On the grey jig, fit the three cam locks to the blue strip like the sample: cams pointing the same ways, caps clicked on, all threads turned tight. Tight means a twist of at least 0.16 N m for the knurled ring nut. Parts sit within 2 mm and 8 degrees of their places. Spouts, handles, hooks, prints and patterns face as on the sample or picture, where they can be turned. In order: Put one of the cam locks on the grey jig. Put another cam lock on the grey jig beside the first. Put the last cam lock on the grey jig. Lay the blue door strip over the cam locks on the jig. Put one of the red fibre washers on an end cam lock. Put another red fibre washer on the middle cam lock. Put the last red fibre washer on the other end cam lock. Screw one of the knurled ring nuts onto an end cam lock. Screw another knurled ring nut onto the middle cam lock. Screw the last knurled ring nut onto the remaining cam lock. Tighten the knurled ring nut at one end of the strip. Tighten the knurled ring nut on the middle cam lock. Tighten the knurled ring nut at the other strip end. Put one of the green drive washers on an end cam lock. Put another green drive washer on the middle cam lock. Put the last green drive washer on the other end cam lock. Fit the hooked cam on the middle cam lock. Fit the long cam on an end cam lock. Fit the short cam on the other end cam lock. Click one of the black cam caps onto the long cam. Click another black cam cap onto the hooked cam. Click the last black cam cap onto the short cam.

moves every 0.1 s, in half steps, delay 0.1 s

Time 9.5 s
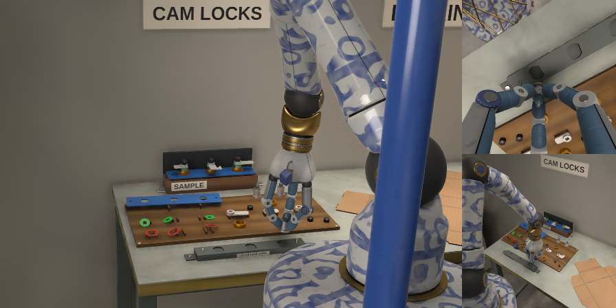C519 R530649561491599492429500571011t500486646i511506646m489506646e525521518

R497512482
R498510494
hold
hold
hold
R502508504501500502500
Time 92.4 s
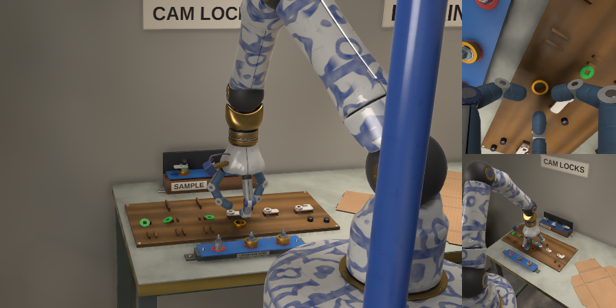C519 R509652581501600500474500597034t500475633i521513633m479512632e521529526

hold
hold
hold
R500508500500502500500
R501516502500504500500
R501526502
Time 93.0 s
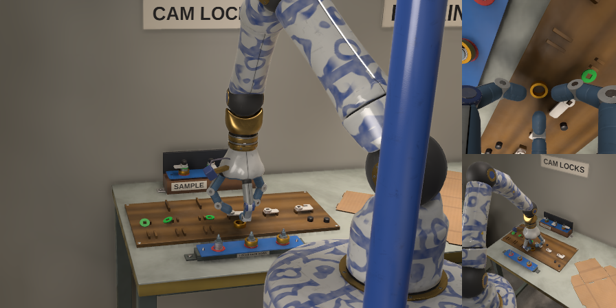C519 R509655581501600500475500597034t500475633i521513633m479512632e521530527

R502528499
R502524499
R500514500
R500506500
R500502500
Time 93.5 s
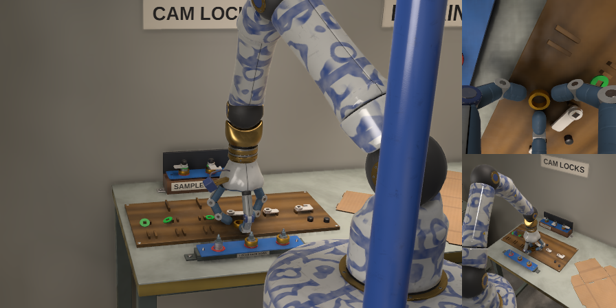C519 R509660581501600500476500597034t500475633i521513633m479512632e520533530

hold
Rt500503500i498498500m502499501
Rt500505500i496497500m504498501
Rt500505500
Rt500504500i496498500m504497500
Rt500503500i495498500m505497500
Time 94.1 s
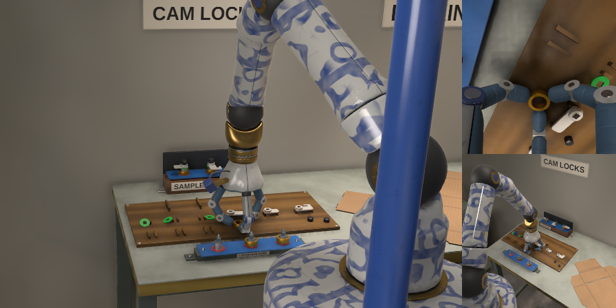C519 R509660581501600500476500597023t500480633i517510633m483510633e520533530

Rt500503500i495498500
Rt500500499i498499499m502499499
Rt500502498i496498497m504498497
Rt500504496i494496494m507496494
Ri493496495
Rm506496496
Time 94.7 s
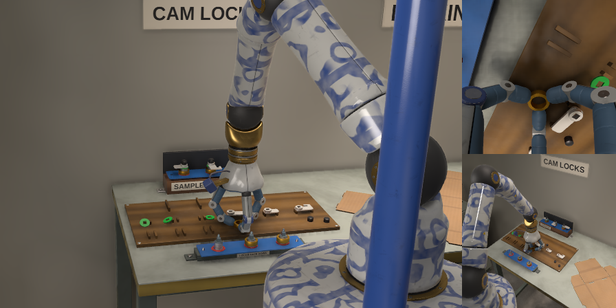C519 R509660581501600500476500597021t500481632i516509632m484509632e520533530

Ri494497497
hold
Rm506497497
hold
R500498500
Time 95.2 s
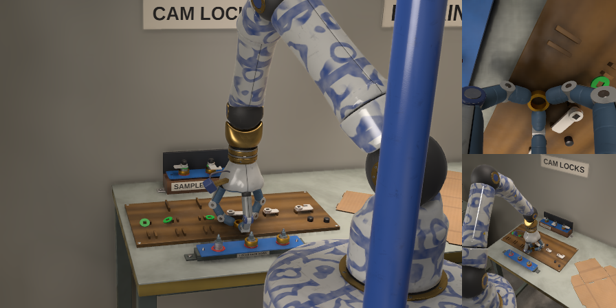C519 R509660581501600500476500597021t500481631i516509632m484509632e520533530

R498488496500496500500
R496478491500486500500
R496478484500454500500
R494486479500420500500e519482492
R493490477500400500500
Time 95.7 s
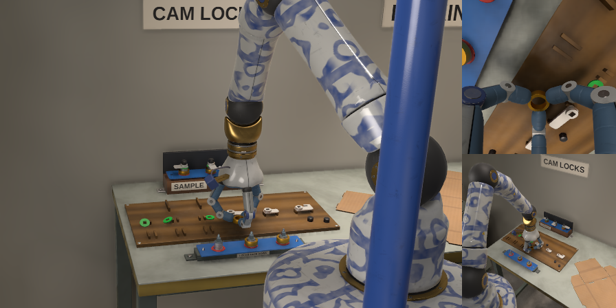C519 R508656578500600500446500584021t500481631i516509632m484509632e523529528

R491490473499396498500
R491490471499398498500
R488490470498398501500
R488490470498398501500
R491490471500398500500
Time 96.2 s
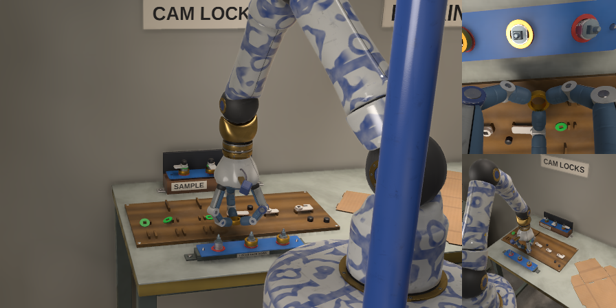C519 R505654571500600500400500506021t500481631i516509632m484509632e530525527

R491490471500398500500
R491490471500400500500
R491490471498398501500
R491490471498396501500
R491492471500398500500
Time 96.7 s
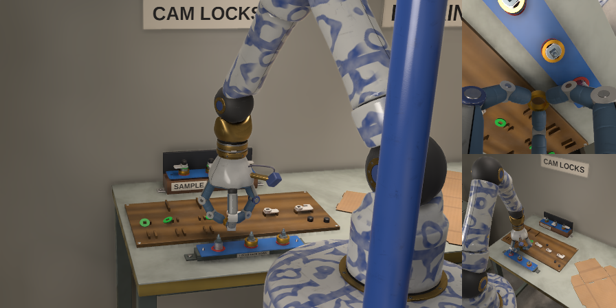C519 R502651563500600499437499422021t500481631i516509632m484509632e536522528

R490490470500400500500
R490490470500398500500e514492498
R491490471498398501500e515494500
R489492474498396501500
R493498477500400500500
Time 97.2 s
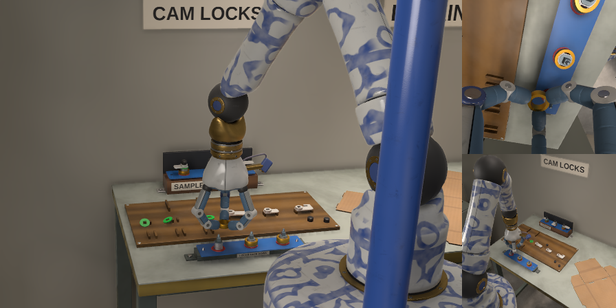C519 R499649555500600498526499404021t500481631i516509632m484509632e541520528

R494508479500420500500
R492516481498442501500
R495522489498470501500
R500522496500490500500
R501514497
